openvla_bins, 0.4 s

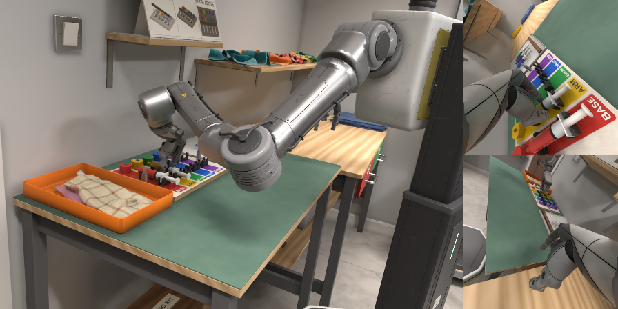R 365 -106 1518, -11 95 29, -91 2 -41, 47, tips 12 8 134, 16 94 136, 7 47 81, -11 43 71. L -189 39 1138, -29 88 37, -45 22 -87, 8, tips 16 -33 134, 17 -67 136, 7 -48 70, -11 -46 62. Base. Camera 434, 11 -95 -29

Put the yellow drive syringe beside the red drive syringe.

128 128 128 128 128 128 115 128 128 128 128 128 128 128 128 128 128 128 128 128 130 129 128 128 128 0 127 134 130 127 122 130 128 128 128 128 129 128 128 128 128
